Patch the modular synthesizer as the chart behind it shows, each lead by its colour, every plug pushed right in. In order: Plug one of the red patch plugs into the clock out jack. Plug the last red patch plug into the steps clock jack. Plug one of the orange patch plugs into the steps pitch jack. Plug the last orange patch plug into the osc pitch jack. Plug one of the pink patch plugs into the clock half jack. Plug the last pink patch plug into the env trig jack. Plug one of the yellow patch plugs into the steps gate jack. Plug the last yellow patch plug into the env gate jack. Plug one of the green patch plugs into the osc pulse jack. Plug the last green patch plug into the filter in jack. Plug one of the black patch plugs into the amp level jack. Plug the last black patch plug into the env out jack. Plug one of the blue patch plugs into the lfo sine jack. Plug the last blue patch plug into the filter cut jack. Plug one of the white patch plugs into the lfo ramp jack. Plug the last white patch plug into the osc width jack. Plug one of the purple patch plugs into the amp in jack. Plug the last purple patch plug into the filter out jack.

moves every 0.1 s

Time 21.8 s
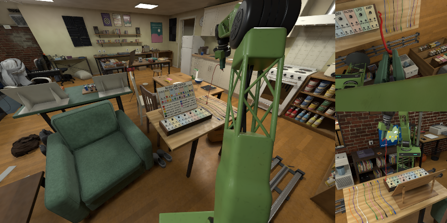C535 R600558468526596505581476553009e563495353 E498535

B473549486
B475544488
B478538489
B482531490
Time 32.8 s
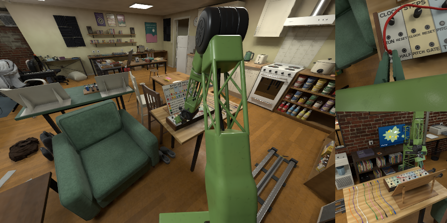C535 R514659435470581550585500552009e536500360 E498535

R500507500
R500508500
R500509500
hold
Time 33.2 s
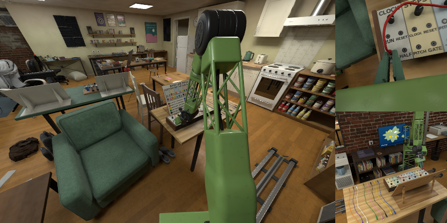C535 R514661435469581550585500552009e536501362 E498535

R500500500500500500500
R500500500499500499500
hold
hold
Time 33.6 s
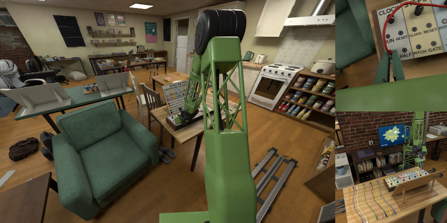C535 R514660434470582550585500552009e536501361 E498535

hold
hold
R501500501500500500510
R501500501499500500509
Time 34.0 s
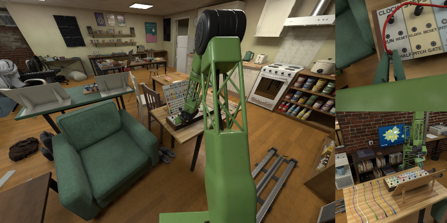C535 R514661435470582549585500552017e536501361 E498535

hold
R500500500500500500500
R500500499
R501497497
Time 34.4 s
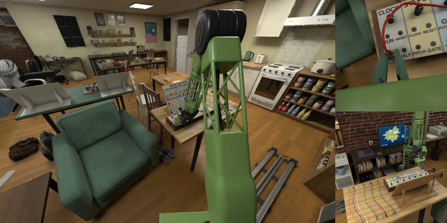C535 R515661435470582549585500552018e536501361 E498535

R503491494
R508482489500500499500
R511475485499500498504
R513475488498498497500
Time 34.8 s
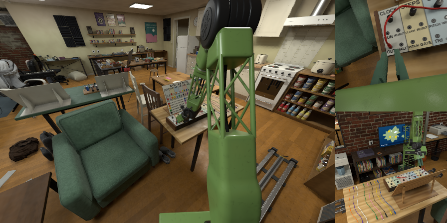C535 R517653430471582549585499552018e538495353 E498535

R515481493497496495500
R514487498497496494500
R510492501497496494500
R507498504497496494500
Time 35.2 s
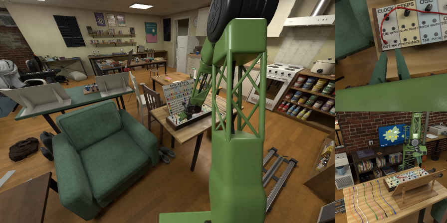C535 R523647429475586544582495557022e540491346 E498535

R507501505498497495500
R506500505498497495500
R507499505498497495500
R506500506498496495500
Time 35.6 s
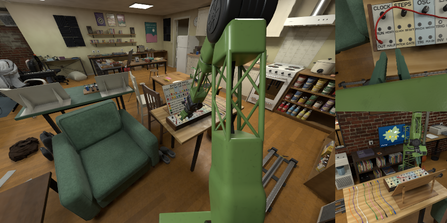C535 R526647431480590539578490562022e540491346 E498535

R507500505497496495500
R506500505497497495500
R507499506498497495500
R506501506498496494500
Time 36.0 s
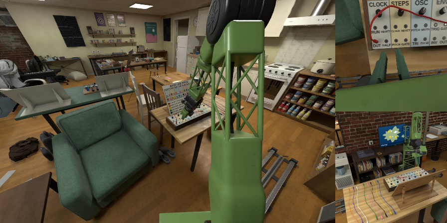C535 R529647433485593535573487567022e540492347 E498535

R506501506498496494500
R506500506498497495500
R507500506498497495500
R507501506497497495500
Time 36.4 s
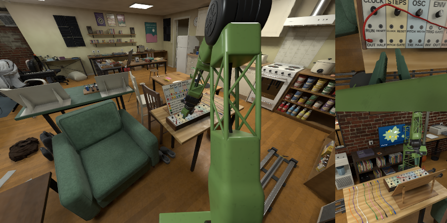C535 R532647436490594532569484570022e540493349 E498535

R507501505497496495500
R508501506498496494500
R510501510497495492500
R513501513495493490500
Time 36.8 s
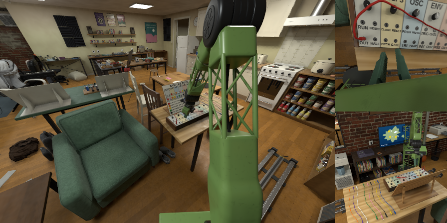C535 R536647440498597526561481577022e539494352 E498535

R515501514494492488500
R517500516494491486500
R522500521492489483500
R527500525491487480500
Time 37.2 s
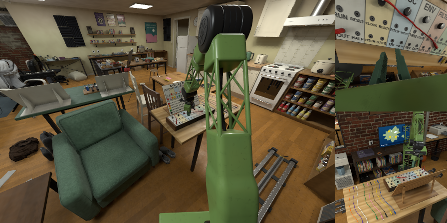C535 R543647446514598517547478586022e538499359 E498535

R529499527490485478500
R528498528490485478500
R528499528490485478500
R528498528490485478500
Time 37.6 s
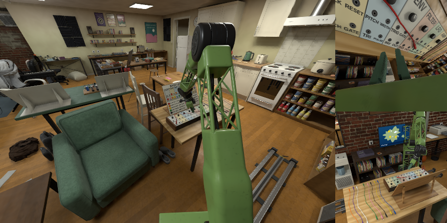C535 R557646460544589508516483597022e535508370 E498535

R528497529490485478500
R526497528491486478500
R524497526492487480500
R519498522493489483500
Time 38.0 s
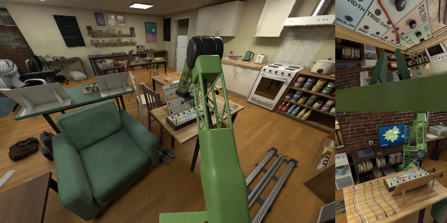C535 R569645472567574509493495600022e533518381 E498535

R513498514495492488500
R507499508497495493500
hold
hold
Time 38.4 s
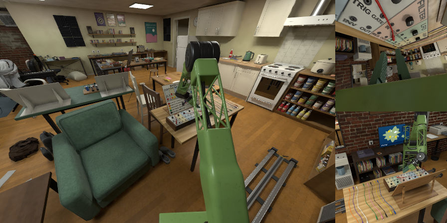C535 R571645475573568510486500599022e532522385 E498535

hold
hold
R507504503500500498500
R515509506500501496500
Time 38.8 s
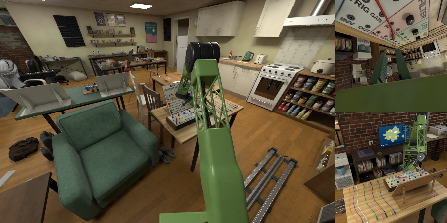C535 R573646476574566510487500599022e532523386 E498535

R525517510501502493500
R532522511501502491500
R527526509501501493500
R515524506501501496500
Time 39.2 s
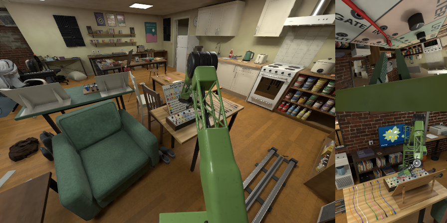C535 R585655479581559509489500599022e536533394 E498535

R506516503
R502511501500500499500
hold
hold
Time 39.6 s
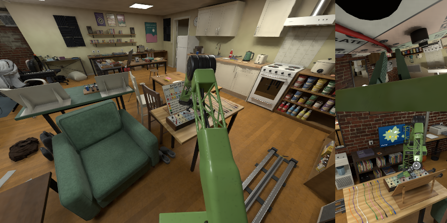C535 R586659480581557508490500599022e537537397 E498535

R500501500
hold
hold
hold
R500501499500501500496
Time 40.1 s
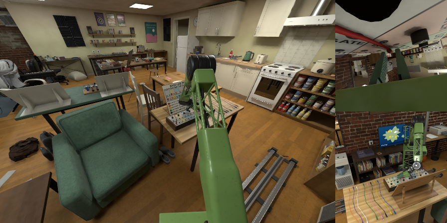C535 R586659480581557508490500599022e537537397 E498535

R499503499500501500478
R499502499
hold
hold
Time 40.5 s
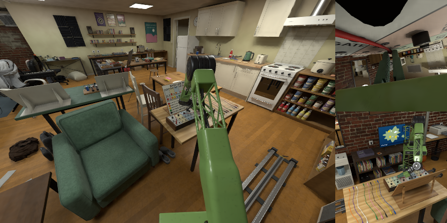C535 R585660479582557508490500600009e537537398 E498535

hold
hold
R500497500
R500493500500501501500
R499487500502503504500
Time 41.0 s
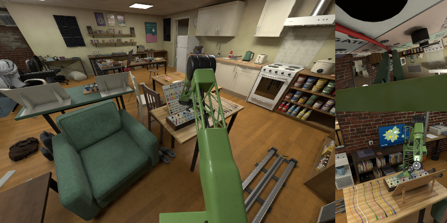C535 R585659479581558508491500600009e537536397 E498535

R498483499504505508500
R494482497507508514500
R489485494509511519500
R480490489510512522500
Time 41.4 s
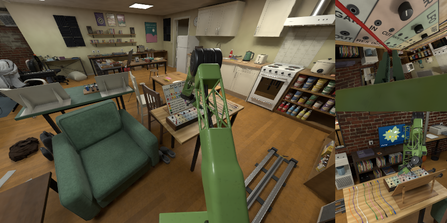C535 R583652478570572505504490599009e540528390 E498535

R472494485511513523500
R466497482511513523500
R464498481511513524500
R463498480511513524500
